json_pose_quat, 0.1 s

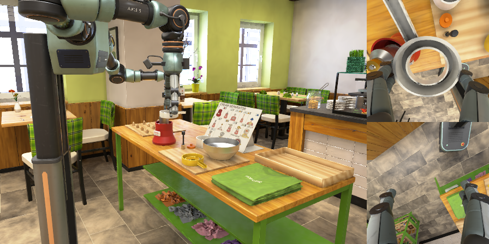R 392 -430 440, 0 0 -100, 0 100 0, 126, tips 0 -75 146, 12 74 147, -12 74 147. L 430 557 238, 0 0 -100, 16 -99 0, 114, tips 0 65 147, 12 -66 147, -12 -65 147. Base. Camera 338 -1234 562, 10 97 -21, 99 -10 0
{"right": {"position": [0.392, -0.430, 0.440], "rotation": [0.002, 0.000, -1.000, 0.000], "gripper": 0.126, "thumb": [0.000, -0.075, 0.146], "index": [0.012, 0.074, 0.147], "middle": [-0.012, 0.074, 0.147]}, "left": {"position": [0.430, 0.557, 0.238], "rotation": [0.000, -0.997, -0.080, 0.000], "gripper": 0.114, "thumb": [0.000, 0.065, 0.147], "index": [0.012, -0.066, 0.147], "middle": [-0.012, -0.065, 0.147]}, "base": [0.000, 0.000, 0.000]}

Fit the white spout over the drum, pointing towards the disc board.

{"left": {"position": [0.425, 0.580, 0.254], "rotation": [0.000, -0.976, -0.219, 0.001], "gripper": 0.099, "thumb": [0.000, 0.043, 0.150], "index": [0.012, -0.045, 0.150], "middle": [-0.012, -0.046, 0.150]}}
